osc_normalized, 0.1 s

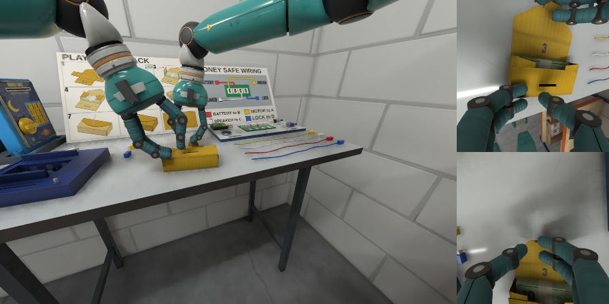R 618 -75 32, 3 18 -98, -18 -97 -18, 14, tips 0 -16 146, 12 14 146, -12 15 146. L 496 -31 54, -4 -40 -92, -8 -91 40, 14, tips 0 16 145, 12 -15 147, -12 -15 147. Base. Camera 184 -33 172, 85 -33 -41, -36 -93 0

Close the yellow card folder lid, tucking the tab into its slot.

[-0.009, 0.000, 0.003, 0.005, -0.006, -0.002, 0.77, 0.000, 0.000, 0.000, 0.000, 0.000, 0.000, 0.000, 0.000, 0.000, 0.000, 0.000, 0.000, 0.000, 0.000, 0.000, 0.57, 0.000, 0.000, 0.000, 0.000, 0.000, 0.000, 0.000, 0.000, 0.000, 0.000, 0.000, 0.000]
